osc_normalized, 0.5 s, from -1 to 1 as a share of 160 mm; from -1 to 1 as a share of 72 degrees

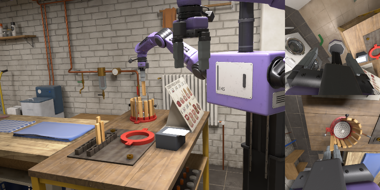R 128 -794 264, 1 0 -100, 63 78 1, 11. L 536 210 436, 0 0 -100, 0 -100 0, 94. Base. Camera 1006 772 494, -48 -86 -19, -87 49 -6

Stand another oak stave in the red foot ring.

[0.004, -0.001, -0.513, -0.010, -0.007, -0.006, 1.00, 0.000, 0.000, 0.000, 0.000, 0.000, 0.000, -1.00, 0.000, 0.000, 0.000]
